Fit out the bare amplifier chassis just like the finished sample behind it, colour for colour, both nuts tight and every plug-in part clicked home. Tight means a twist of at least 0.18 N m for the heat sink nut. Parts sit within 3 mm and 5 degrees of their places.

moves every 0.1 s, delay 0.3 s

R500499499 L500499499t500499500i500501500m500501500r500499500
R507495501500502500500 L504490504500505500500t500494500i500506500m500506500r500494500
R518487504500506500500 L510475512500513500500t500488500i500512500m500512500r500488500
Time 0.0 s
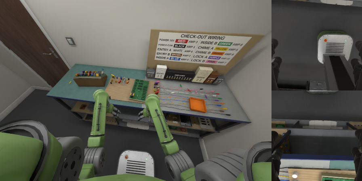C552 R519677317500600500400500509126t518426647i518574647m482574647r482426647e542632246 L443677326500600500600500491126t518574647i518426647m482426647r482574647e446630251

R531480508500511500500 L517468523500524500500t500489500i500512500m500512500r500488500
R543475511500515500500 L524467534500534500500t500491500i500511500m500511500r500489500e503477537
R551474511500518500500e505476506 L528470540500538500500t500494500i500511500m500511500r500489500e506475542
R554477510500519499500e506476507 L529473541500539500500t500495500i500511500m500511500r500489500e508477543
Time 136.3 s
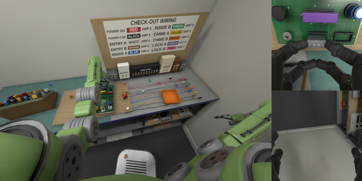C552 R636649290500600500489500599126t518426647i518574647m482574647r482426647e572609253 L419663398499600509401500486024t518519646i518479646m482495641r482505641e433600316

L500506499
L500509499
L500513498
L500516498
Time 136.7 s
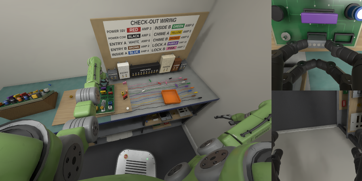C552 R636649290500600500489500599126t518426647i518574647m482574647r482426647e572609253 L419664398499600509401500486024t518519646i518479646m482495641r482505641e433600316

L500518498
L500516499
L500518498
L500518498
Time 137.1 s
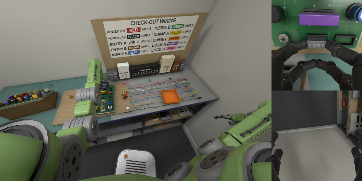C552 R636649290500600500489500599126t518426647i518574647m482574647r482426647e571609255 L418666399499600509401500486024t518519646i518479646m482495641r482505641e433601318

hold
hold
L499502500t500484494i500524491m500512494r500488494
L500502499t500500501i500501500m500501500r500499500
L500502499t500501500i500499500m500499500r500501500
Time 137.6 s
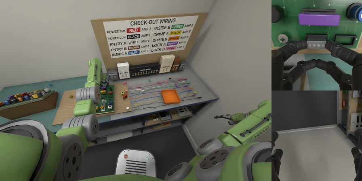C552 R636649291500600500489500599126t518426647i518574647m482574647r482426647e571609255 L418666400499600509401500486024t518519646i518479646m482495641r482505641e433601319

L500500497t500501500i500499500m500499500r500501500
Lt500501499i500499500m500499499r500501499
L500498498t500502500i500498500m500498500r500502500
L500492499t500506500i500494500m500488503r500513503
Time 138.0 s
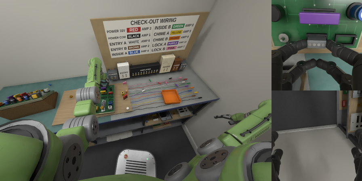C552 R636649290500600500489500599126t518426647i518574647m482574647r482426647e572609253 L419666398499600509401500486028t518522647i518477646m482493642r482507642e433601316

L498486498500501500500t500506500m500485504r500516504
L489484494502503500500t500504500i500498500m500485504r500515504
L478485489503506500500t500501500r500509502
L465489482505510500500t500499500m500494501r500505501
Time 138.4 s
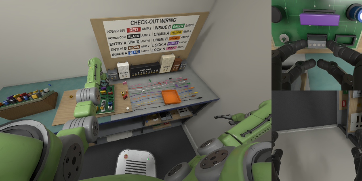C552 R636649290500600500489500599126t518426647i518574647m482574647r482426647e572609253 L419664398499600509401500486036t518526647i518474647m482487643r482513643e433600316

L454494478507514500500r500503501
L450500476507515500500
L450504477507514500500
L453511478506513499500
